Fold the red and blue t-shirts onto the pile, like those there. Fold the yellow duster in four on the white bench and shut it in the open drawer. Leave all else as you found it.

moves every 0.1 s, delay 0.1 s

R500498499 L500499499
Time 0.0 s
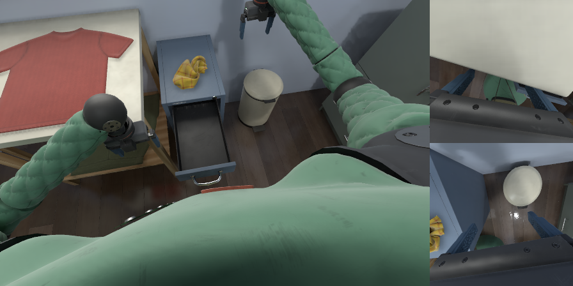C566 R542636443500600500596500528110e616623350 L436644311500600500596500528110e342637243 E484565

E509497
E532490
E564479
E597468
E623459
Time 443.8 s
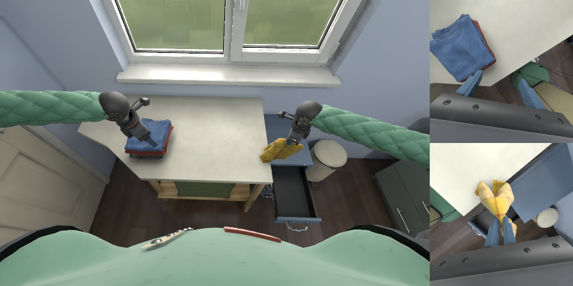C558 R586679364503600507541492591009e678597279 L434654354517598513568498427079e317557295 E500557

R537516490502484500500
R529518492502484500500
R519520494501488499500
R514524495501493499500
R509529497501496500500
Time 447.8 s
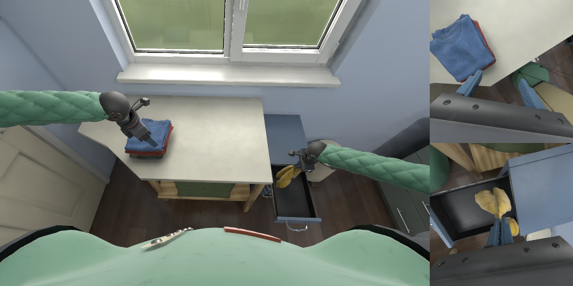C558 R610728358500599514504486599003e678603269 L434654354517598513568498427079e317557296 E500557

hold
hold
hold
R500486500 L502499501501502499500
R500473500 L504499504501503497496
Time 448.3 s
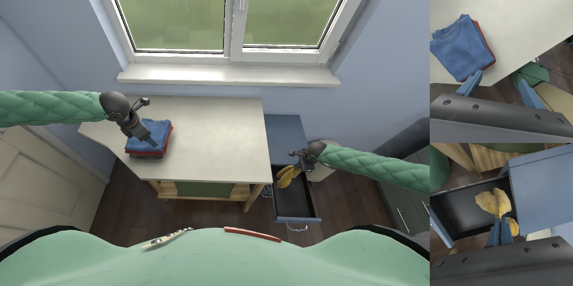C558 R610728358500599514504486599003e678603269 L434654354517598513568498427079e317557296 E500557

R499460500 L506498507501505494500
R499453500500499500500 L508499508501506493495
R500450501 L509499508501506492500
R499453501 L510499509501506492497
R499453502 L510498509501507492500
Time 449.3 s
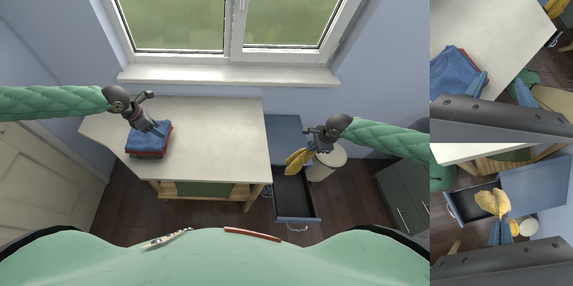C558 R610682360500599514503486599003e688581264 L444654364543590509548485414060e318560298 E500557

R493463505499499501500 L511499510503507491500
R487463506498499503500 L512500510504507491496
R479465509498500503500 L513501510504506491500
R472466511498500503500e493508523 L514502509504506490500e507509511
R466467512498500504500 L513503510504507490500
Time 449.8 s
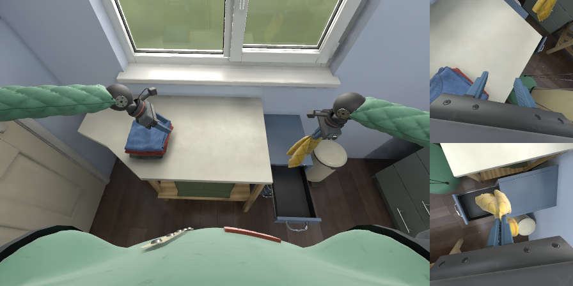C558 R605663364497599512503488599003e688577266 L451655370558581507534483407056e320563302 E500557

R461467513497500504500 L513502511504507490496
R459470513497500503500 L514502510504507490500
R458472513498500503500 L513503509505507490500
R457476512498499504500 L513503508505506490500
R460479511498499503500 L512503507504506490496
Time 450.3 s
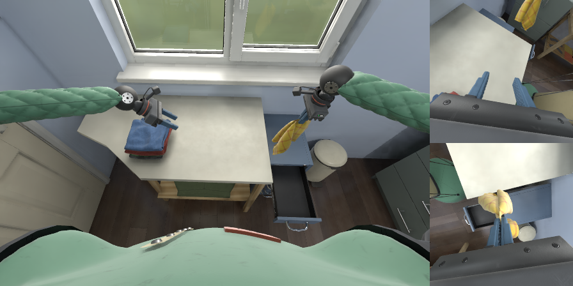C558 R584646371490599507504493600003e682584281 L459656376573568503518486403052e324571304 E500557

R460481510498500502500 L512502507504505491500
R461483510 L512502508504504492500
R462485510e474513538 L512502508503503492500
R461485509499500500500e472511539 L512502507503503492496
R458485509 L511502506504503492500
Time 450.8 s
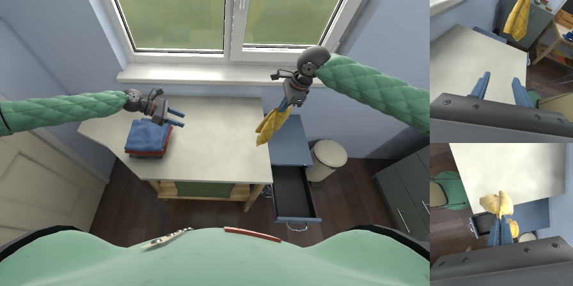C558 R560636378487599504503496600003e667593304 L466659381584554500506491401044e329586305 E500557

R458487508499500501500 L511502507504503492500
R457488508499500501500 L511502507503503492500
R458490508499500500500 L510501506503503493497e513521506
R460492507499499500500 L509501505503502493500
R463494505 L508501505503502494500
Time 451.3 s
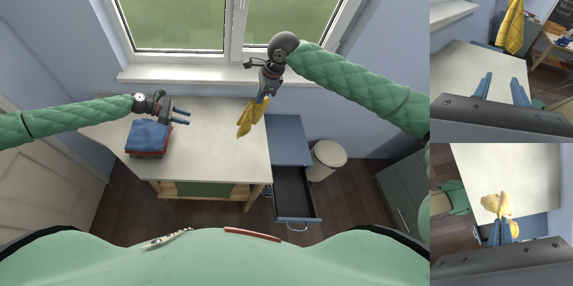C558 R539630382487599502503499600003e654598319 L472660385591542498499496400041e333595306 E500557

R471495504500500501500 L507501503503502495500
R479497503 L506499502502501496500
R490498500 L504499500
R498498499500500500500
hold
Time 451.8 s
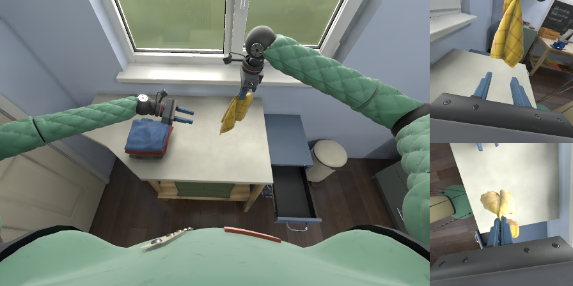C558 R525629385486599501503500600003e643601328 L475661387594534497497500400041e337602305 E500557

hold
hold
hold
hold
hold
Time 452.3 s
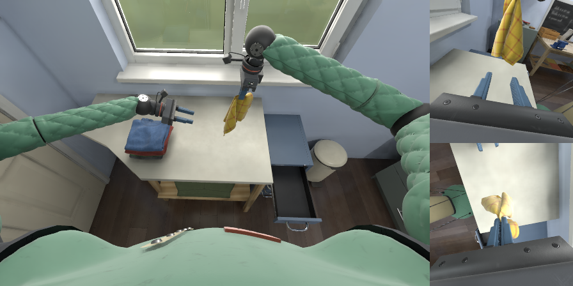C558 R524629385486599501503500600003e642601329 L475661387594535497497500400041e336602305 E500557

R501499498 L501499499
hold
hold
hold
hold
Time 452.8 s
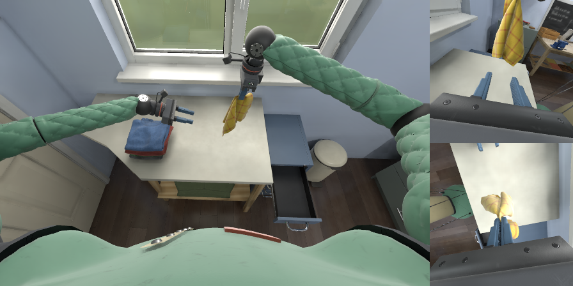C558 R524629385486599501503500600003e642601329 L475661387594535497497500400041e336602305 E500557

hold
hold
hold
hold
hold
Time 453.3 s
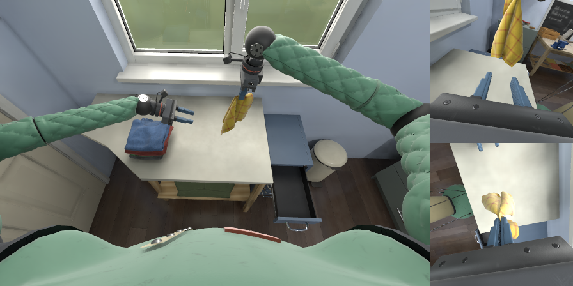C558 R525629385486599501503500600003e642601329 L475661387594535497497500400041e336602305 E500557

hold
hold
hold
hold
hold
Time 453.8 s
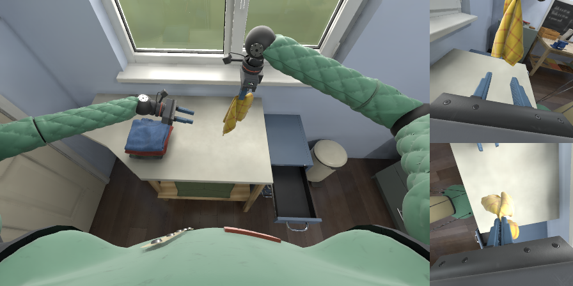C558 R524629385486599501503500600003e642601329 L475661387594535497497500400041e336602305 E500557

hold
hold
hold
hold
hold
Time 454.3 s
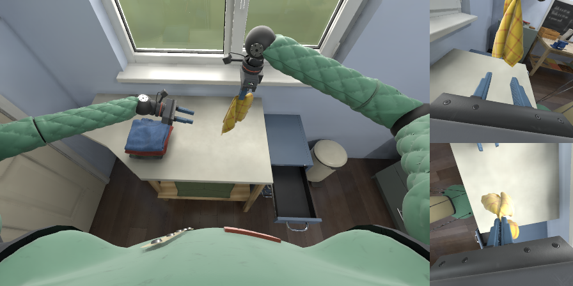C558 R525629385486599501503500600003e642601329 L475661387594535497497500400041e336602305 E500557

hold
hold
hold
hold
hold
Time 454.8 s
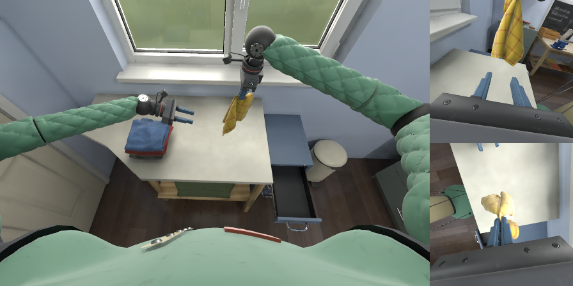C558 R525629385486599501503500600003e642601329 L475661387594535497497500400041e336602305 E500557

hold
hold
hold
hold
hold
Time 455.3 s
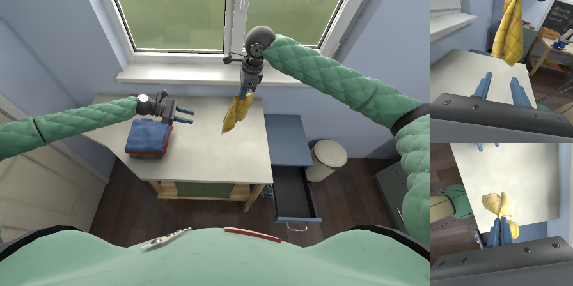C558 R524629385486599501503500600003e642601329 L475661387594535497497500400041e336602305 E500557

R501496499500505500500 L502497501500501499500
R501493499500510500500 L505495503500501497497
R501490499500514500500 L507494505500501495500
R501488499500516500500 L508494505500501495500
R501487499500518500500 L509493506500501495500
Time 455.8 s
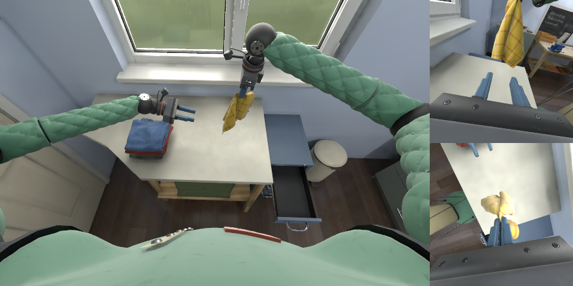C558 R524625385487599503522500597003e642601329 L477660389596529495495500400038e339606306 E500557

R501487498500519500500 L510493506499501494500
R501487498500519500500 L510494506499501494500e517523503
R501487499500518501500 L508494507500501494497e517524501
R501487499500518501500 L509493506500501494500e518523502
R501488499500518500500 L509493506500501494500e518521503
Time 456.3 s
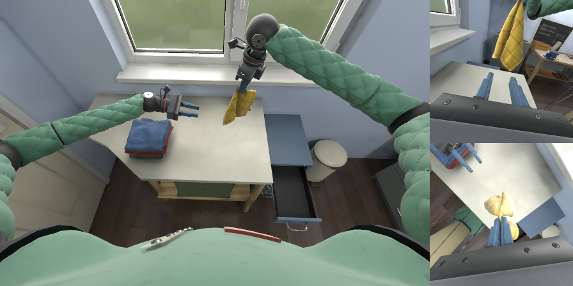C558 R525619385488599507552500585003e641601330 L481657393598519493493500400035e344613306 E500557

R500487499500519500500e496492508 L510494506500501494500e519521504
R500487498500519500500e501480510 L509493506499501494500e520521504
R501487498500518500500e500483508 L509493507499501494500e520520504
R501487499500518500500e497491507 L509493506500501494497e521520504
R501487499500518500500e499484508 L509493506500501494500e522520504
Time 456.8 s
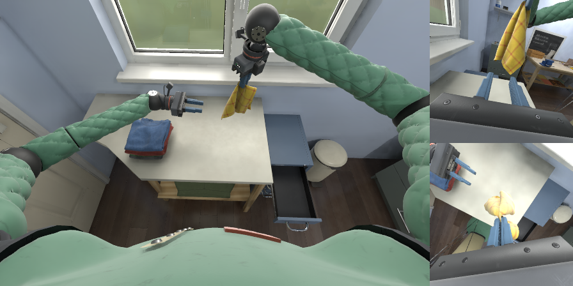C558 R524613385492599511581500559003e641594333 L486654398599506490490500400035e353625306 E500557

R501487499500518500500e500481509 L509493506500501494496e522519504
R501487498500518500500e498484508 L509494506500501495500e523519504
R500488498500518500500e499480508 L509494506499501495500e524519504
R500487499500517500500e498482508 L508494505499501494500e524517504
R500489499500515500500e496493506 L507494505500501495500e522515504
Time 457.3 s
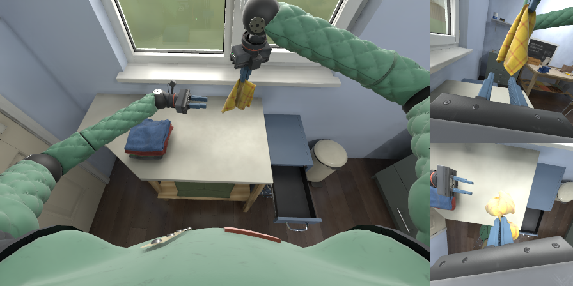C558 R524607385496599513595500531003e641585336 L490652401599497488488500401031e361633306 E500557

R500491498500512501500e496495505 L506495504500500496500e520514503
R500493498500509500500e498492504 L504496502500500497500e517512502
R501495499500505500500e498494503 Le513508504
R500498499
hold
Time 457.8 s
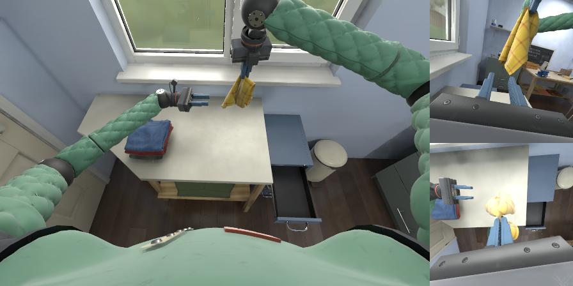C558 R524604385498599514599500514003e641580338 L492650403599491488488501401031e367639305 E500557

hold
hold
hold
hold
hold
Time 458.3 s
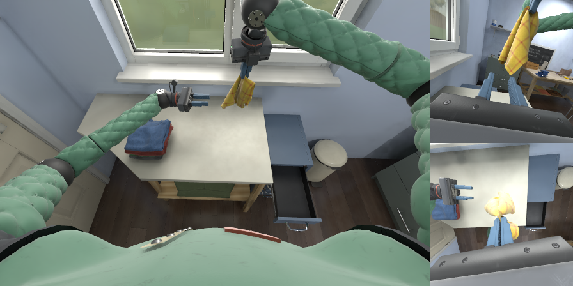C558 R524604385498599514599500514003e641580338 L492650403599491488488500401031e367639305 E500557

hold
hold
hold
hold
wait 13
L500498496500496500500e506510493
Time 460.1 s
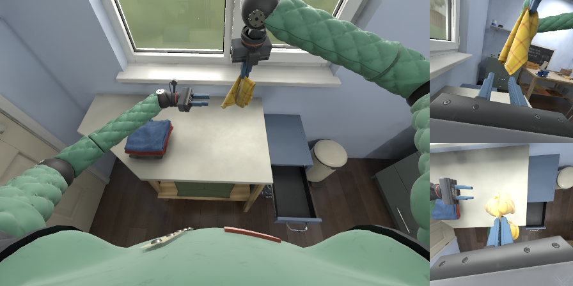C558 R524604385498599514599500514003e641580338 L492650403599491488488500401031e367639305 E500557

L500498492500491500500e504518479
L499498487500487500500
L498498485500483500500
L497499485500481499500
L498499485500482499500
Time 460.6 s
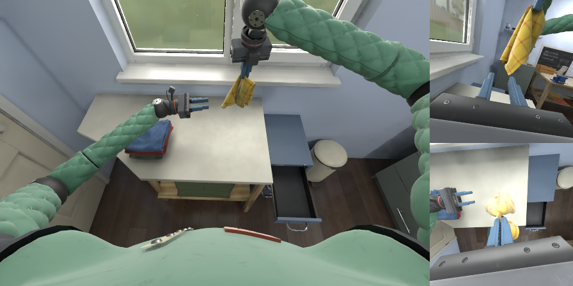C558 R524604385498599514599500514003e641580338 L492650398599492510510500401031e363645291 E500557

L499500486500481500500e494510470
L500499487500481500500
L500498487500482499500
L500499486500482499500
L502499486500481499500
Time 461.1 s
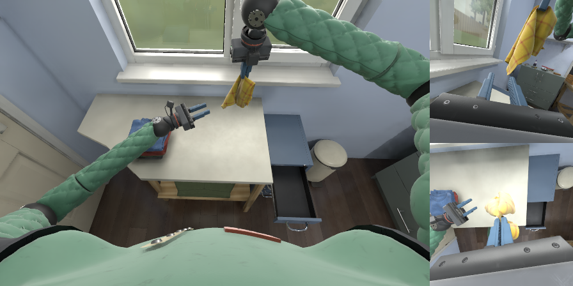C558 R524604385498599514599500514003e641580339 L491650391589491544544500410031e359651273 E500557

L505499486501482499500
L508499485501482499500
L509499485501481499500
L511499486502482499500
L512500488502482499500e548532465
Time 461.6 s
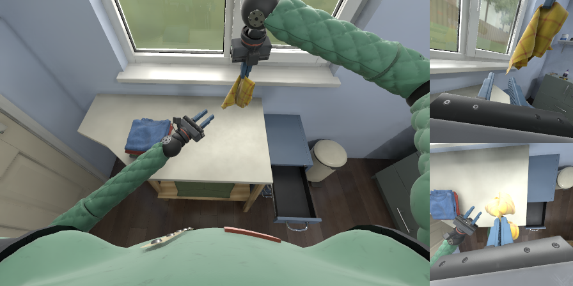C558 R524604385498599514599500514003e641580339 L494650384569489572572500431031e367661255 E500557

L512501490501481498500
L512500493501482498500
L512500496501481499500
L511500499500481500500
L511501500500481500500e574517474
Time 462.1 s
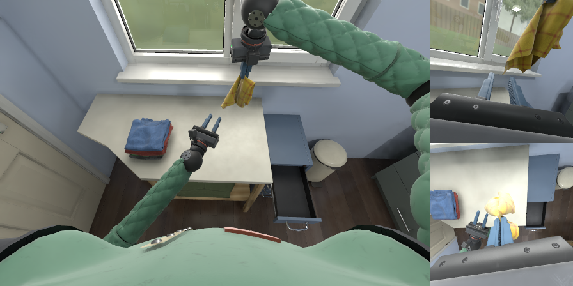C558 R524604386498599514599500514003e641580340 L500651381540486591592500460031e396677235 E500557

L510501501500482500500e579513474
L511500501500483500500e575508479
L509500503501485500500e562504489
L508501503500488499500
L505500502500491499500
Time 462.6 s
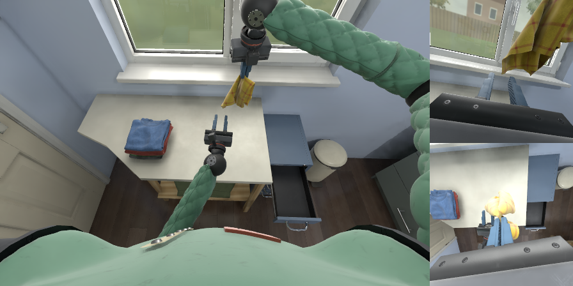C558 R524604386498599514599500514003e640580340 L506652382510486599599500490031e433682222 E500557

L502499501500495500500
L499498500500498500500
hold
R499498498
hold
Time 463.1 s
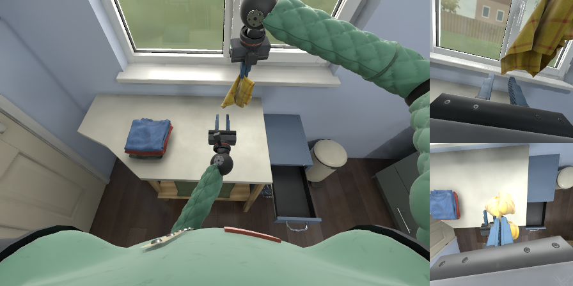C558 R524604386498599514599500514003e640580340 L507652383503486599600500497031e442682221 E500557

hold
L499499499
L498499499
hold
hold
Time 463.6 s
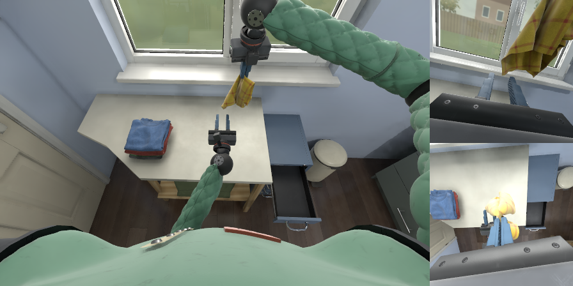C558 R524604386498599514599500514003e640580340 L507652383503486599600500497031e442682221 E500557

hold
hold
hold
hold
hold
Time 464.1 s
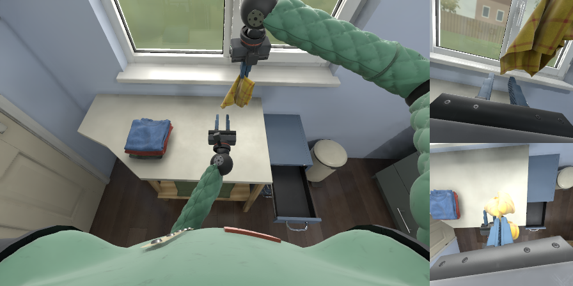C558 R524604386498599514599500514003e640580340 L507652383503486599600500497031e442682221 E500557

hold
hold
hold
hold
hold
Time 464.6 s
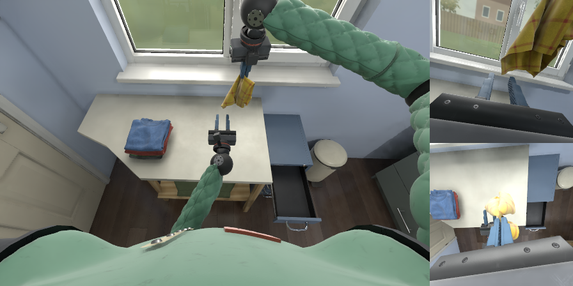C558 R524604386498599514599500514003e640580340 L507652383503486599600500497031e442682221 E500557

hold
hold
hold
hold
hold
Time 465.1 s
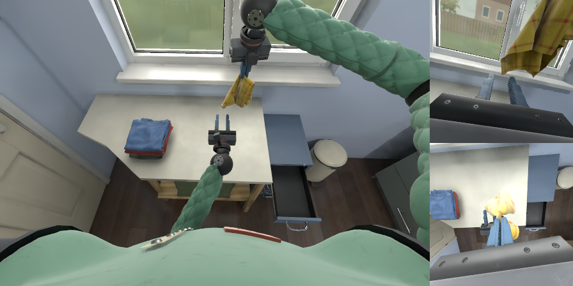C558 R524604386498599514599500514003e640580340 L507652383503486599600500497031e442682221 E500557

hold
hold
hold
hold
hold
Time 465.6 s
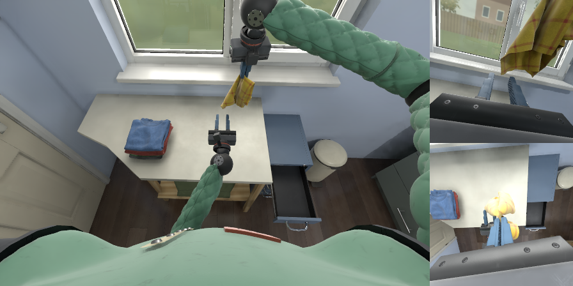C558 R524604386498599514599500514003e640580340 L507652383503486599600500497031e442682221 E500557

hold
hold
hold
hold
hold
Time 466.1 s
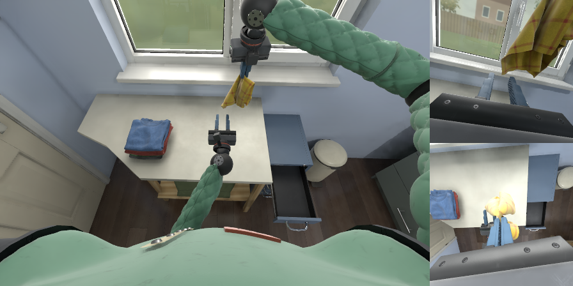C558 R524604386498599514599500514003e640580340 L507652383503486599600500497031e442682221 E500557

hold
hold
hold
hold
hold
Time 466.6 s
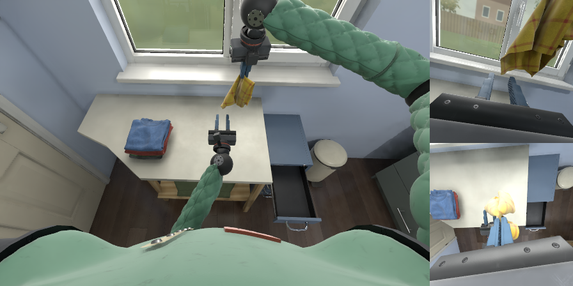C558 R524604386498599514599500514003e640580340 L507652383503486599600500497031e442682221 E500557

hold
hold
hold
hold
L497499499501504500500
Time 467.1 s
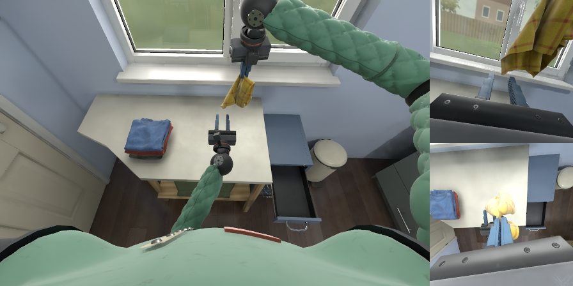C558 R524604386498599514599500514003e640580340 L507652383503486599600500497031e442682221 E500557

L494498499501509499500
L492498500502513499500
L492498500503516499500
L493500501503517499500
L494499502502517499500e460496520
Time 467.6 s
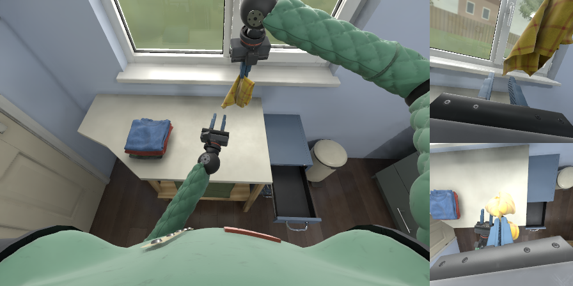C558 R524604386498599514599500514003e640580340 L504652384527482595596499472031e422682226 E500557

L496498503502517499500e469496518
L498498502503517499500e486498512
L499499503503517499500
L498499504503518499500e510502507
L498498504503518499500e510502511
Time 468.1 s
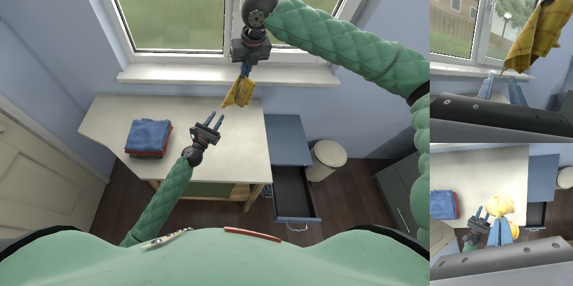C558 R524604386498599514599500514003e640580339 L503652386553478582584499446031e414681230 E500557

L499499505503517499497e500501520
L501497506503517498497e492499530
L505496507502517499500e490498534
L511493509501515499500e494497537
L516493510501511499500e499497536
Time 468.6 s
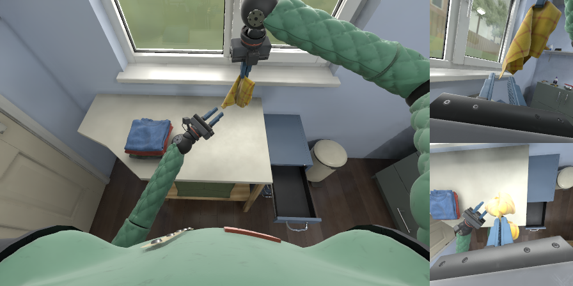C558 R524604386498599514599500514003e641580339 L506650390577473558560500420028e413681243 E500557

L517493509501506500500e504498530
L513493508500502500500
L507495504
hold
hold
